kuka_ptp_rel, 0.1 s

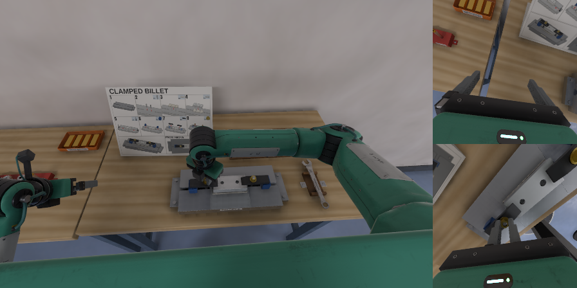R joints 62 19 -86 112 -116 95 127, 427 13 955, 0 0 -100, -59 -81 0, 16. L joints -19 34 23 137 -143 91 13, 409 431 1003, 51 3 -86, 6 -100 0, 110. Torso joints 759. Base. Head -4 52. Camera 128 -2 1543, 61 -4 -79, -7 -100 0

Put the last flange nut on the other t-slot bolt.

R: PTP_REL {A1 -0.02, A2 -0.04, A3 0.06, A4 -0.08, A5 0.13, A6 0.04, A7 0.16}
R: GRIP(26.4)
L: PTP_REL {A1 -0.04, A2 -0.01, A3 0.05, A4 0.00, A5 0.03, A6 -0.03, A7 -0.03}
